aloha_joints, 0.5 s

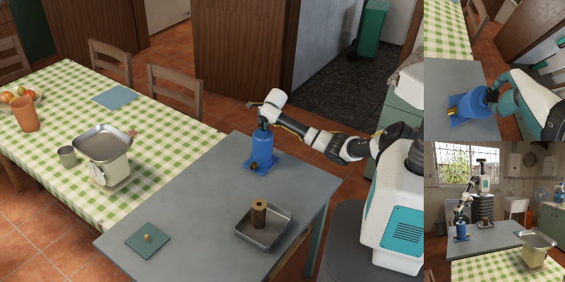R joints 28 37 74 5 -80 49, 502 -586 228, 0 1 -100, 50 -87 -1, 25, tips 10 26 124, 23 62 124, 9 69 125, -10 43 56, -22 42 51. Torso joints 452. Base. Camera 170 765 1258, 31 -71 -63, -93 -37 -3
[0.493, 0.642, 1.283, 0.094, -1.399, 0.852, 0.26, 0.010, 0.026, 0.124, 0.023, 0.062, 0.124, 0.009, 0.069, 0.125, -0.010, 0.043, 0.056, -0.022, 0.042, 0.051, 0.452, 0.000, 0.000, 0.000]

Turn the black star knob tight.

[0.725, 0.496, 0.955, -0.261, -1.572, 1.299, 0.10, 0.022, 0.067, 0.105, 0.021, 0.047, 0.118, 0.005, 0.048, 0.115, -0.011, 0.043, 0.056, -0.021, 0.042, 0.051, 0.452, 0.000, 0.000, 0.000]
